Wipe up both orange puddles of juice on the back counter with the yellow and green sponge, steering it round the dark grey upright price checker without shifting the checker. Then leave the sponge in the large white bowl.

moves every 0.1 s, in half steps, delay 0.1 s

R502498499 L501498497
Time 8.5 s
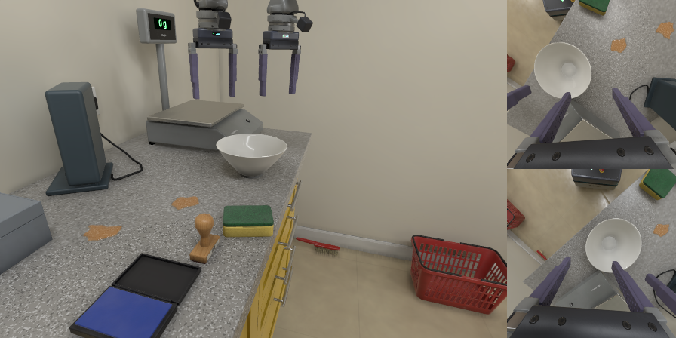C524 R519531446500600500412500452080e536468427 L479531430500600500413500451080e492468408

R509498497 L504498488500494500500
R521498493 L511498471500486500500
R534496488 L519496451500476500500
R546496486 L525496437500466500500
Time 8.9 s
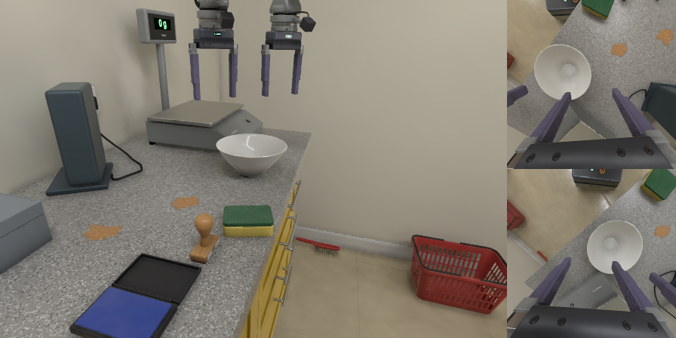C524 R522531445500600500412500452080e539468426 L481531425500600500418500443080e494468403

R552496486 L527496430500462500500
R554498486 L528498427500460500500
R552498486 L528498427500460500500
R552498486 L527498425500460500500
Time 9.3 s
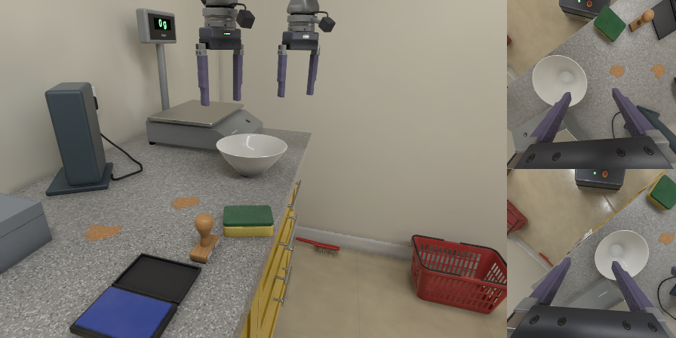C524 R533531442500600500412500452080e549468423 L487531411500600500436500423080e499468389

R552498485 L525498426500462500500
R554498484 L526498428500462500500
R554498486 L526498428500462500500
R552498486 L528498427500460500500
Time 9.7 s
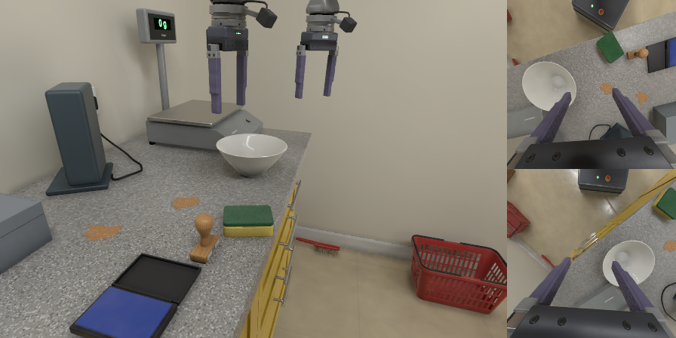C524 R544531440500600500412500452080e559468420 L492531396500600500460500408080e505468374

R552498486 L528498427498460501500
R552498486 L528498427498462501500
R552498486 L526498428500462500500
R552498486 L526498428500462500500
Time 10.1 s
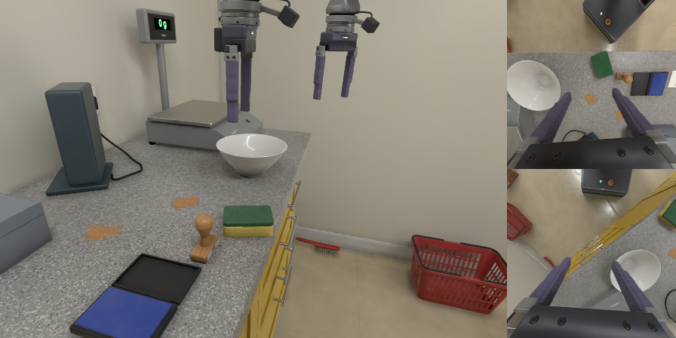C524 R554531437500600500412500452080e569468416 L498531381500600500487500401080e512468360

R544498487 L523498437500466500500
R533498491 L517498452500474500500
R520498495 L509498471500486500500
hold
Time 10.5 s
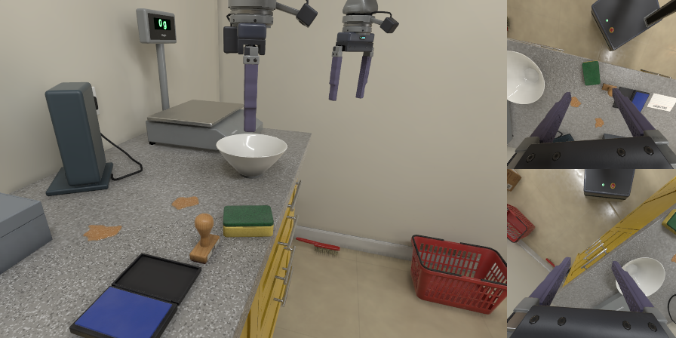C524 R561531435500600500412500452080e575468414 L502531371500600500506500400080e516468350

R502498499
hold
L502498499
hold
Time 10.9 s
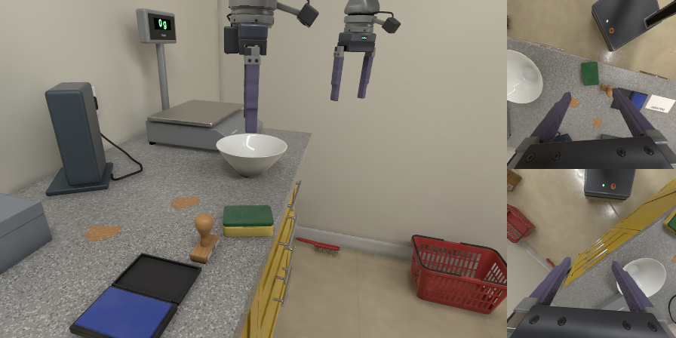C524 R562531435500600500412500452080e575468414 L502531371500600500506500400080e516468350

hold
R502498499
L502498499500498500500
hold
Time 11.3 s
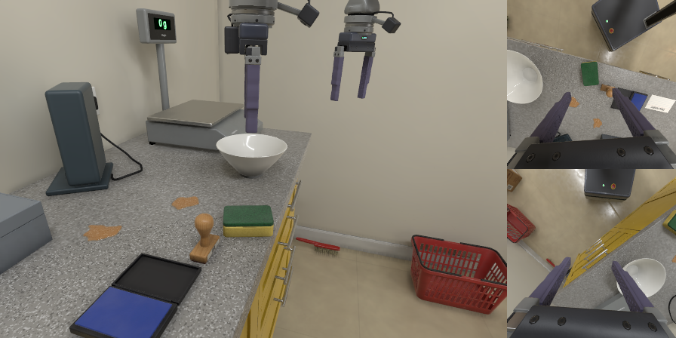C524 R562531435500600500412500452080e575468414 L502531371500600500506500400080e516468350

hold
hold
R499502498 L500502500
R499512498e500514500 L500512500e498514501
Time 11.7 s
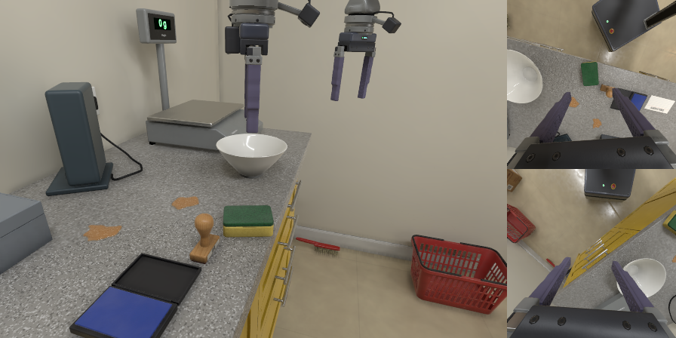C524 R562531435500600500412500452080e575468414 L502531371500600500507500400080e516468350

R500526500e500528500 L500526500e498528501
R502540499e500538500 L501540497e500538500
R502550499e502546499 L501550497e500546500
R502560499e500548500 L500560500e498548501
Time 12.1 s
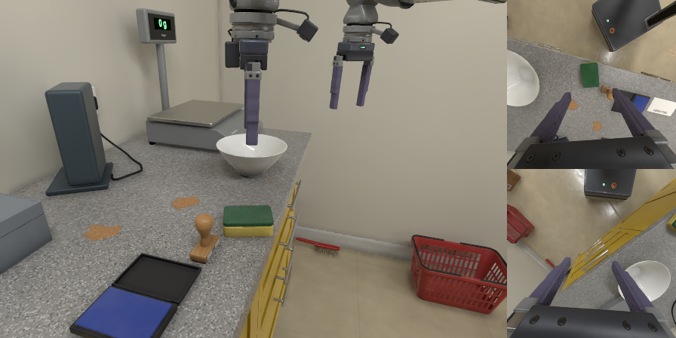C524 R562537435500600500412500452080e575473414 L502537371500600500507500400080e516473350

R500560500e500546500 L500560500e499546503
R500558500e500546500 L500558500e498546501
R500558500e500546500 L502558499e500546500
R500556500e500546500 L502556499e498546501
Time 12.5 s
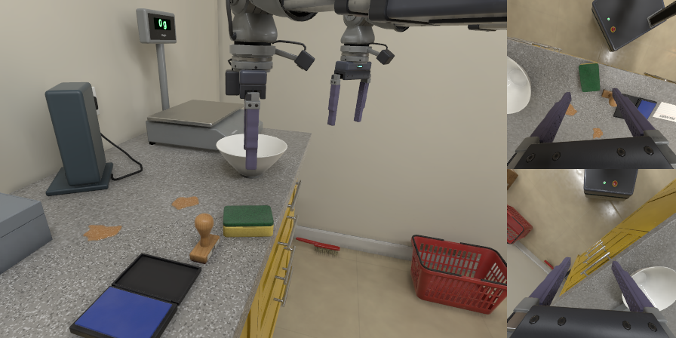C524 R562548435500600500412500452080e575486414 L502548371500600500507500400080e516486350

R500556500e500546500 L502556499e498546501
R501558497e500546500 L500558500e498546501
R501560497e501546497 L500560500e498546501
R500558500e500546500 L500558500e498546501
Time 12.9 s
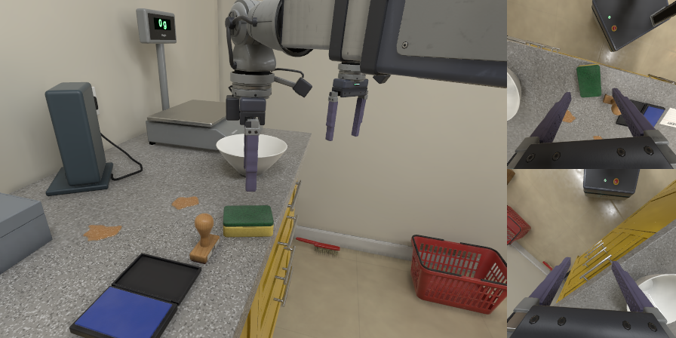C524 R562557435500600500412500452080e575493414 L502557371500600500507500400080e516493350

R500556500e500546500 L500556500e498546501
R500546500e500546500 L500546500e498546501
R502532499e500534500 L501532497e500534500
hold
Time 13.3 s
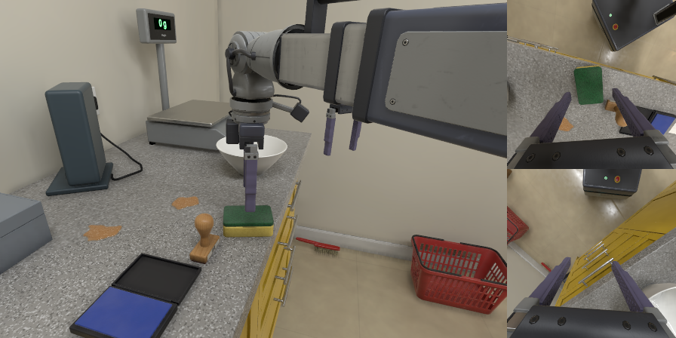C524 R562568435500600500412500452080e575505414 L502568371500600500507500400080e516505350

hold
L500496500
hold
hold
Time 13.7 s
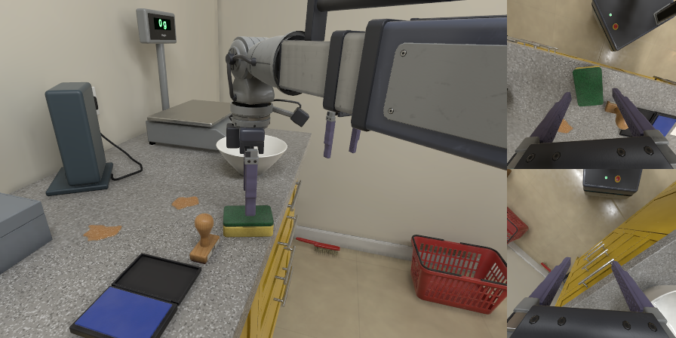C524 R562568435500600500412500452080e575505414 L502568371500600500507500400080e516505350

hold
L500498506
L499498511
L499498509
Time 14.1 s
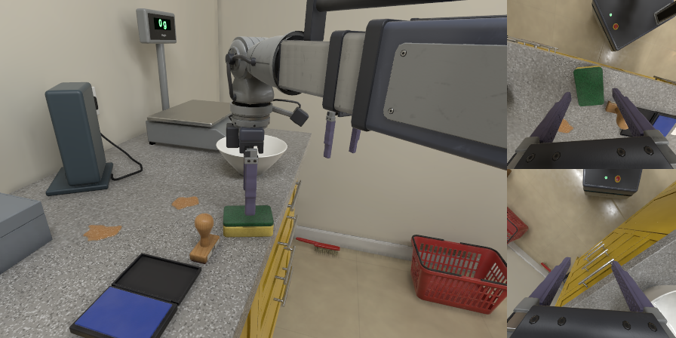C524 R562568435500600500412500452080e575505414 L502568372500600500507500400080e516505351

hold
hold
R499500498 L500500500
R499510498e500512500 L500510500e498512501
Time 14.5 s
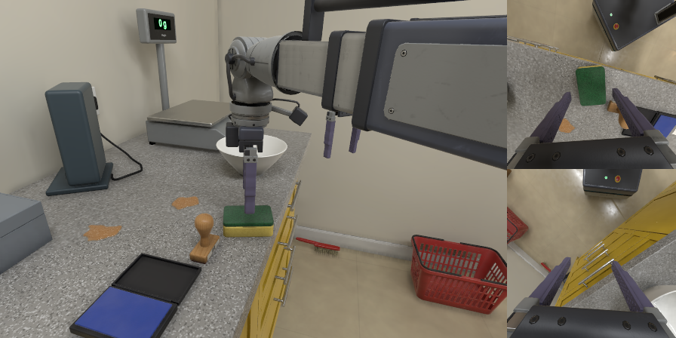C524 R562568435500600500412500452080e575505414 L501568372500600500507500400080e515505351

R500526500e500528500 L500526500e498528501
R500542500e500540500 L502542499e500540500
R500550500e500546500 L502550499e500546500
R500548500e500548500 L502548499e498548501
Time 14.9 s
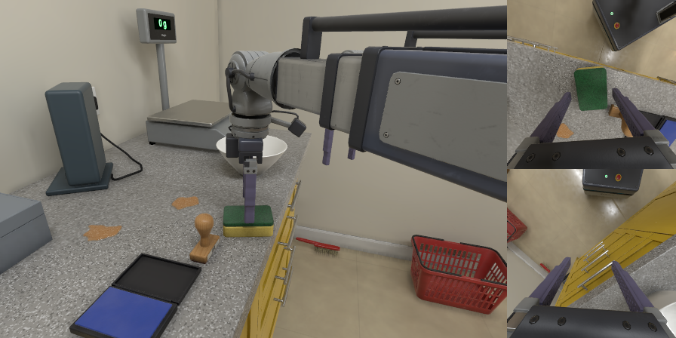C524 R562575435500600500412500452080e575512414 L502575372500600500507500400080e515512351

R502540499e500542500 L500540500e498542501
R502522499e502524499 L500524500e498524501
hold
hold
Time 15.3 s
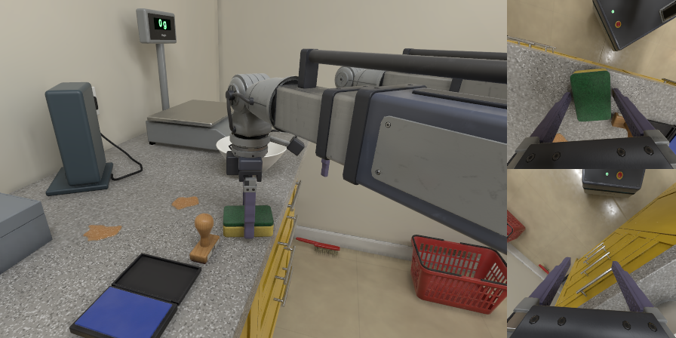C524 R562581435500600500412500452080e575518414 L502581372500600500507500400080e515518351

hold
R500498500
hold
L499498498500500500466
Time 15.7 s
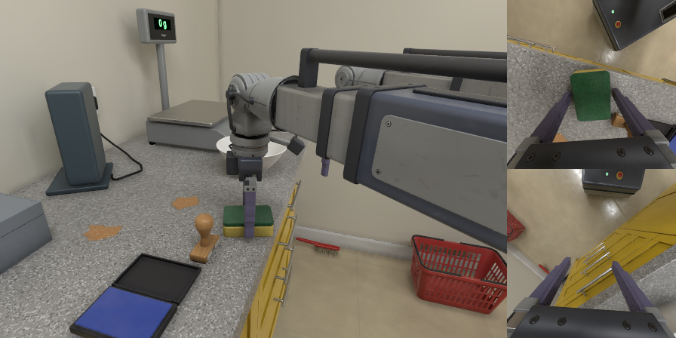C524 R562581435500600500412500452080e575518414 L502581372500600500507500400080e515518351

hold
hold
hold
hold
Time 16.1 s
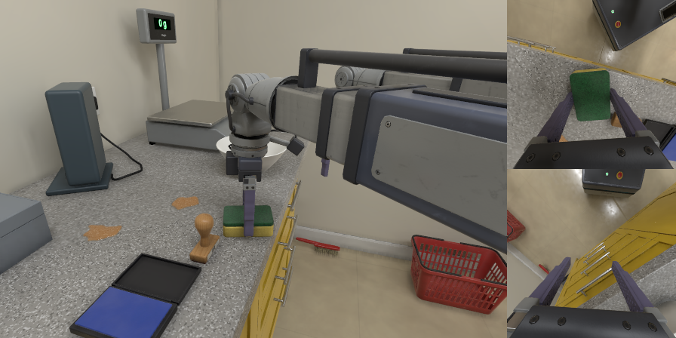C524 R562581435500600500412500452080e575518414 L501581372500600500507500400059e515518351

hold
L502498499500500500493
hold
hold
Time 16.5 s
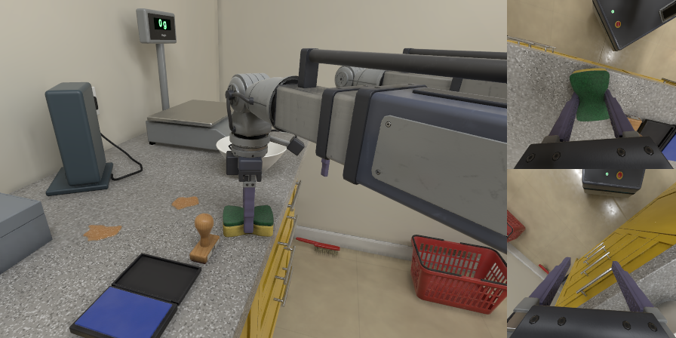C524 R562581435500600500412500452080e575518414 L502581372500600500507500400046e515518351

L500498500
hold
hold
R500500500 L500500500
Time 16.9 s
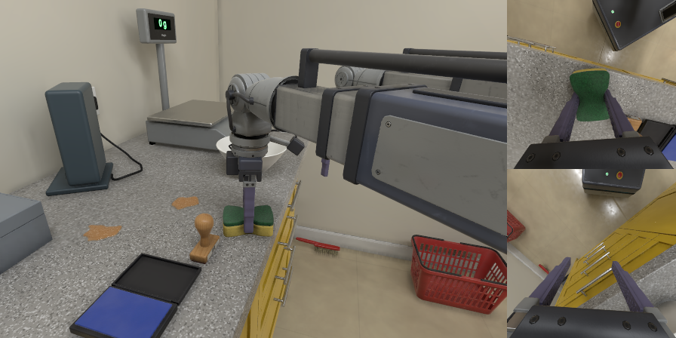C524 R562581435500600500412500452080e575518414 L501581372500600500507500400046e515518351

R500504500 L500504500
R500506500 L502506499
hold
hold
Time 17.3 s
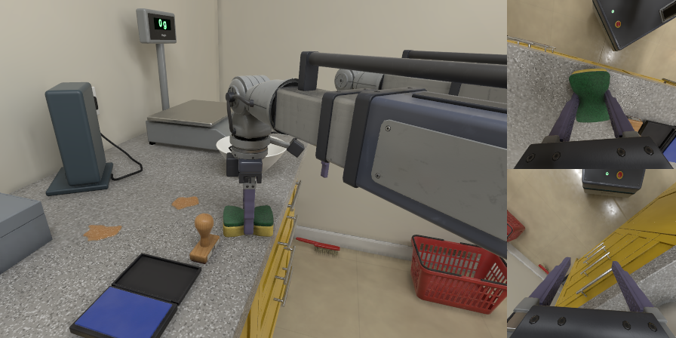C524 R562582435500600500412500452080e575519414 L502582372500600500507500400046e515519351

L500498500
hold
hold
L497498522
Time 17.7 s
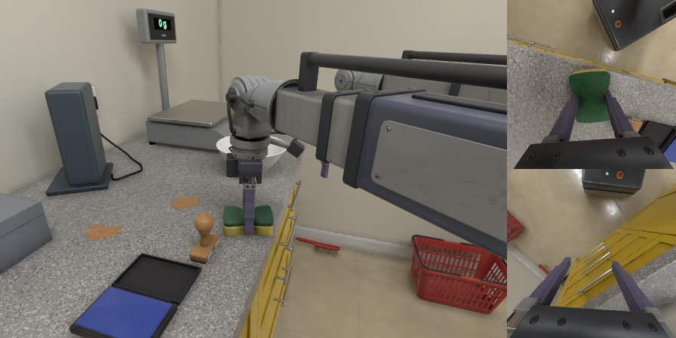C524 R562582435500600500412500452080e575519414 L502582372500600500507500400046e515519351

L490498546500502500500
L475498570
L459498577500504500500
R500498500 L442498577
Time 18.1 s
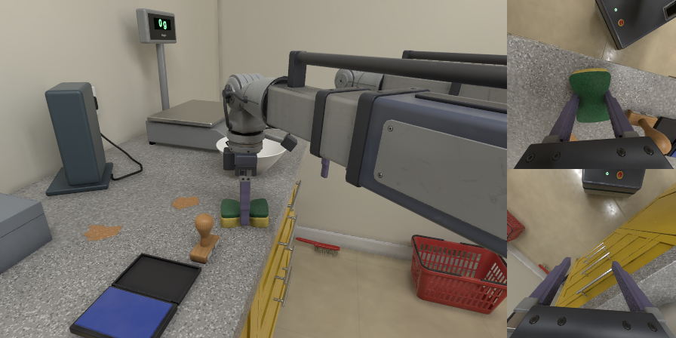C524 R562582435500600500412500452080e575519414 L497582383500600499505499400046e510519363

L431498566502504499500
L426498549502504499500
L423498535
L423498522501504502500
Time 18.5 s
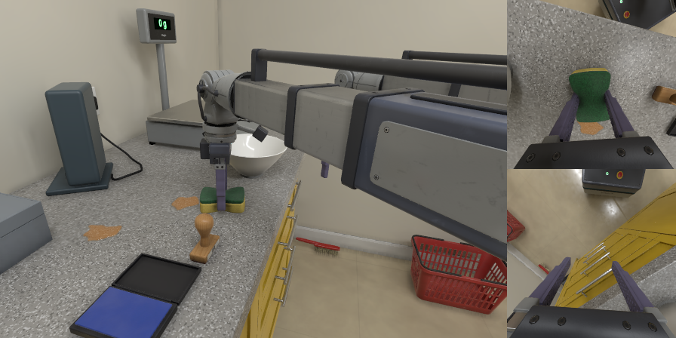C524 R562582435500600500412500452080e575519414 L483582394501600500503500400046e497519373

L424498513501504502500
L425498502501504502500
L424498494501504502500
L425498485
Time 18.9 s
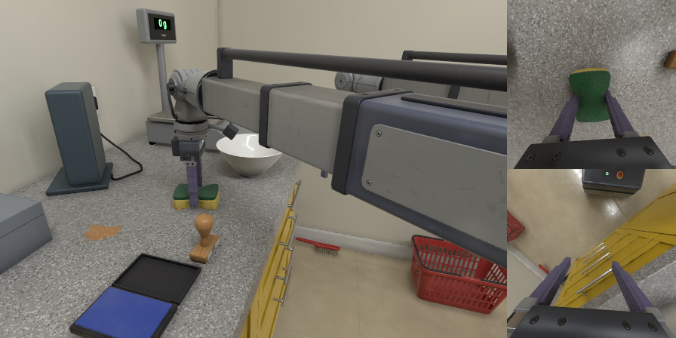C524 R562582435500600500412500452080e575519414 L468582395500600500500500400046e484519375

L426498476
L429498471
L428498468
L427498466500500500500
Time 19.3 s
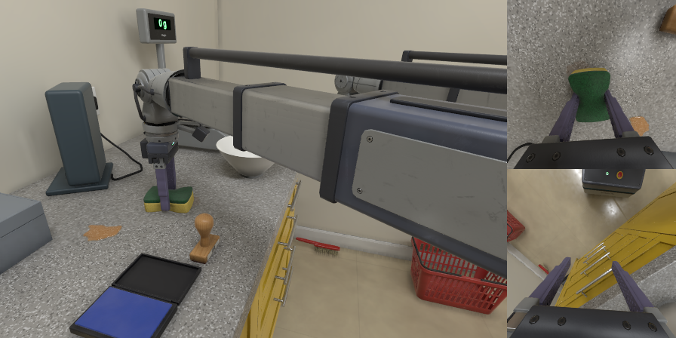C524 R562582435500600500412500452080e575519414 L454582389500600500499500400046e472519371

L425498460
L428498455
L434498449
L447498442
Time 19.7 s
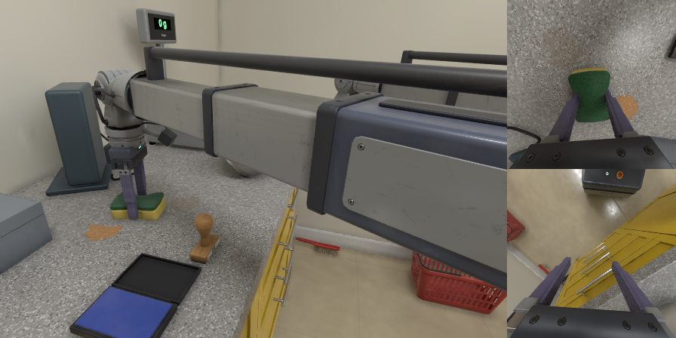C524 R562582435500600500412500452080e575519414 L441582381501600500499500400046e459519364

L459498436
L474498431
L488498426
L497498423
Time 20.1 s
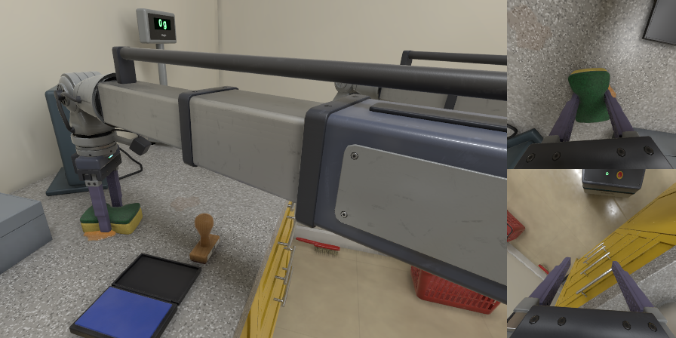C524 R562582435500600500412500452080e575519414 L435582368500600501500501400046e455519353

L502498425
L502498438
L504498454
L502498474
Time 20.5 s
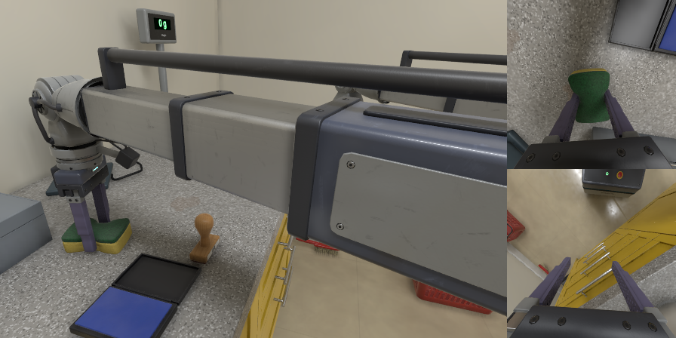C524 R562582435500600500412500452080e575519414 L435582356500600501500501400046e456519342

hold
hold
hold
R502494499 L501494497
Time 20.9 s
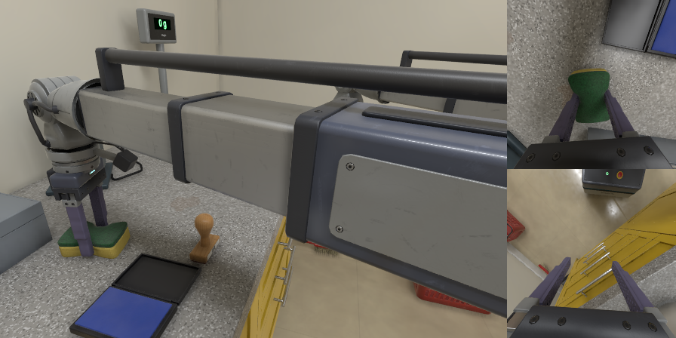C524 R562582435500600500412500452080e575519414 L436582355500600500500500400046e457519341

R502484499e500486500 L501484497e500486500
R500468500e500470500 L501468497e500470500
R500452500e500458500 L501452497e500458500
R502440499e500452500 L502440499e500452500
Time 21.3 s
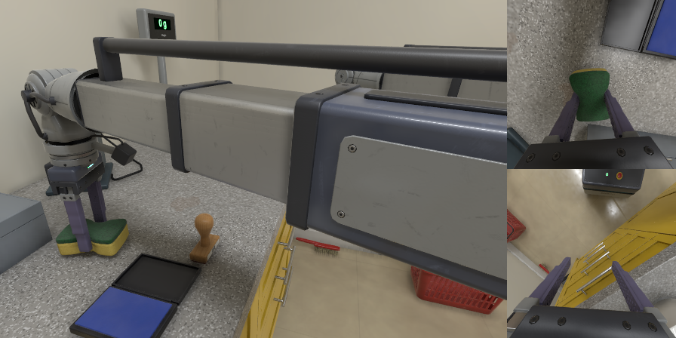C524 R562577435500600500412500452080e575514414 L436577355500600500500500400045e457514341

R502438499e500452500 L500438500e500452500
R502436499e500454500 L500436500e500454500
R500438500e500454500 L500436500e500454500
R502438499e500454500 L502438499e502454499
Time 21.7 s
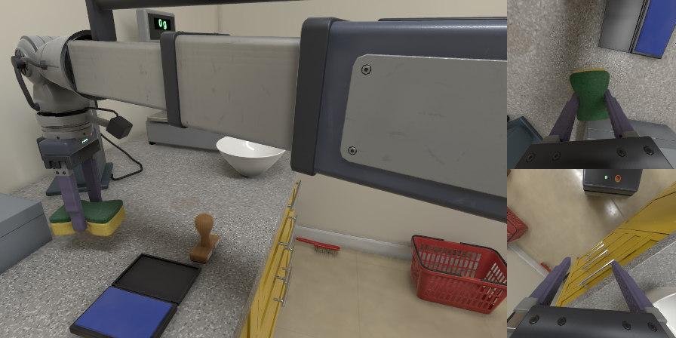C524 R562567435500600500412500452080e575504414 L435567355500600500500500400045e456504341

R502438499e500454500 L502438499e502454499
R502438499e500454500 L502438499e502454499
R500446500e500454500 L502444499e500454500
R500458500e500460500 L502458499e500460500
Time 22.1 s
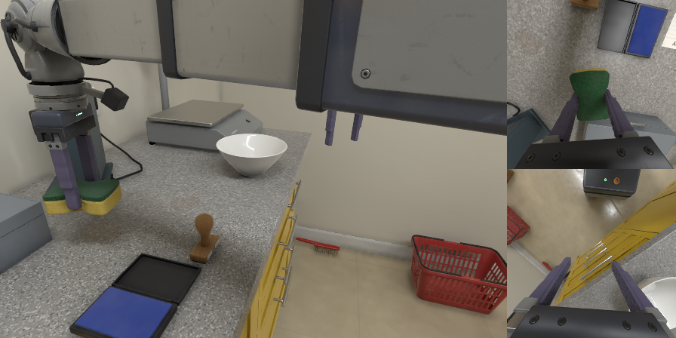C524 R562557435500600500412500452080e575494414 L435557355500600500500500400045e457494341

hold
hold
L500500500
hold
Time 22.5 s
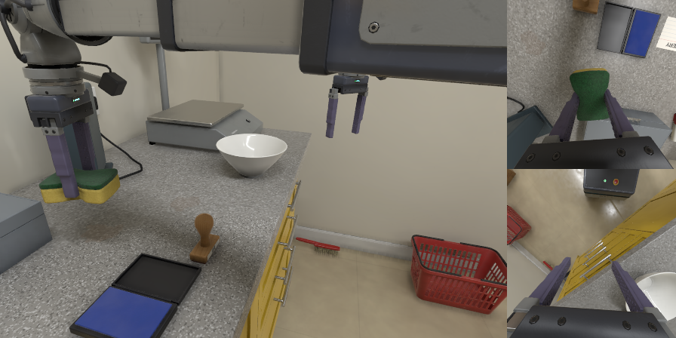C524 R562554435500600500412500452080e575491414 L435554355500600500500500400045e457491341

hold
L505496502
L520498521
L538498542
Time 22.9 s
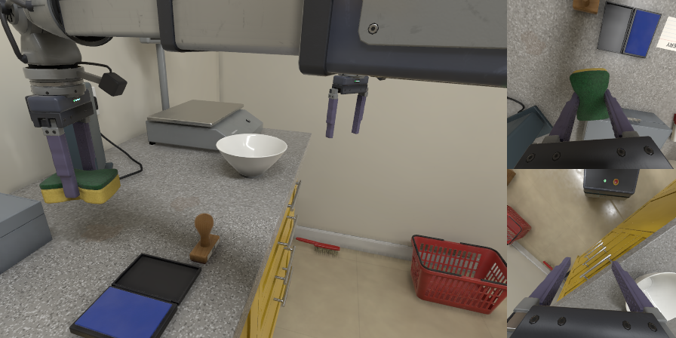C524 R562554435500600500412500452080e575491414 L437554356500600500500500400045e458491342

R502498499 L555498564
L566498577
L573498585
L576498586
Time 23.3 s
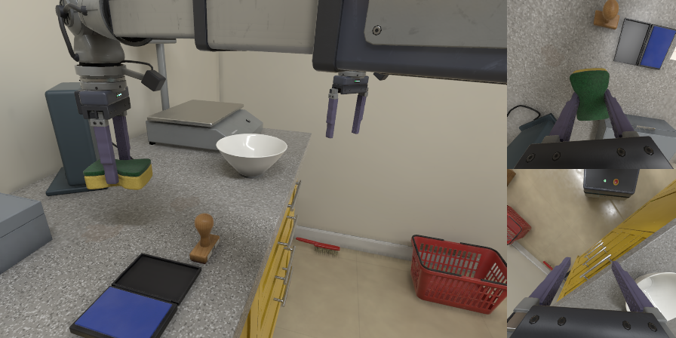C524 R562554435500600500412500452080e575491414 L447554369500600500500500400045e465491351

L576498586
L573498585
L573498585
L573498585
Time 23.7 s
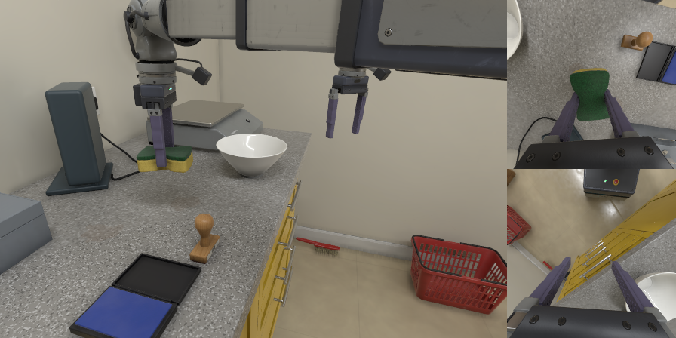C524 R562554435500600500412500452080e575491414 L462554387500600500500500400045e478491367

L575498584
L576498586
L574498587
L574498587
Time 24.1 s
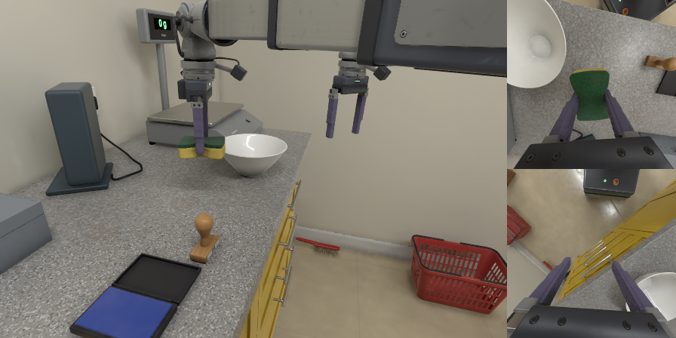C524 R562554435500600500412500452080e575491414 L479554407500600500500500400045e493491387

L573498585
L575498584
L573498585
L572498581
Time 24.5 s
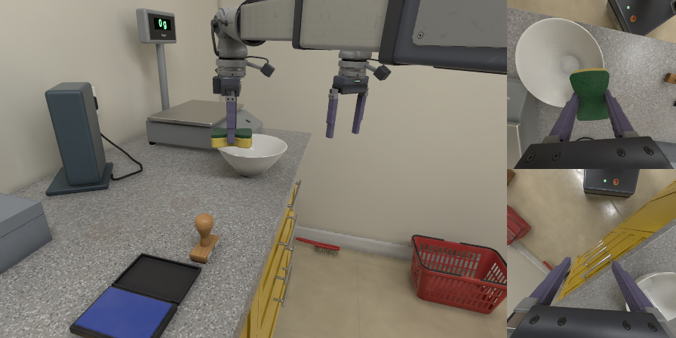C524 R562554435500600500412500452080e575491414 L494554425500600500500500400045e505491403

L558498565
L541498547
L520498523
hold
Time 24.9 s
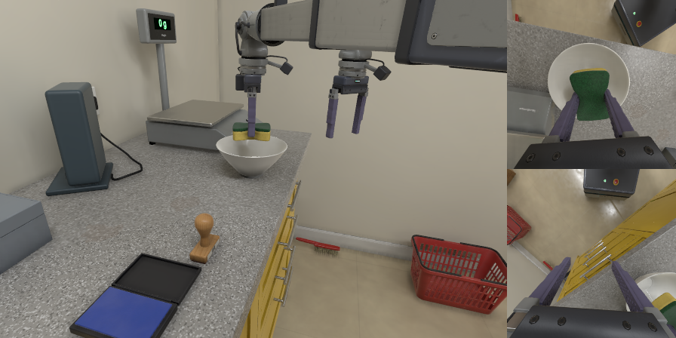C524 R562554435500600500412500452080e575491414 L503554436500600500500500400045e512491413

hold
hold
hold
hold
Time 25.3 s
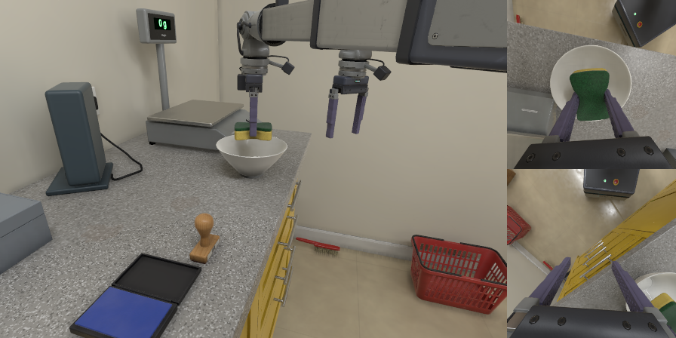C524 R562554435500600500412500452080e575491414 L503554436500600500500500400045e512491413

hold
L499498498
hold
hold
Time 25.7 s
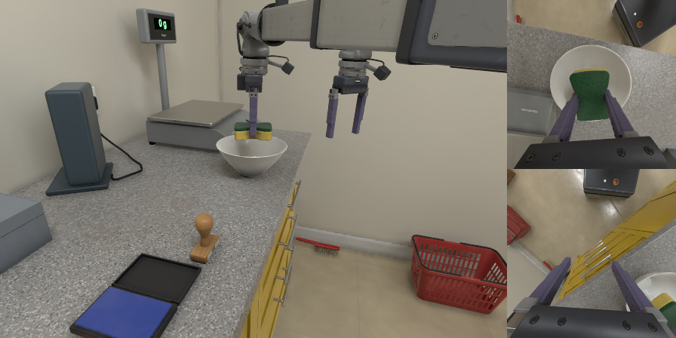C524 R562554435500600500412500452080e575491414 L503554436500600500500500400045e512491413

hold
R501502497 L499502498
R501514497e500516500 L499514498e500516500
R500532500e500532500 L500532500e500532500
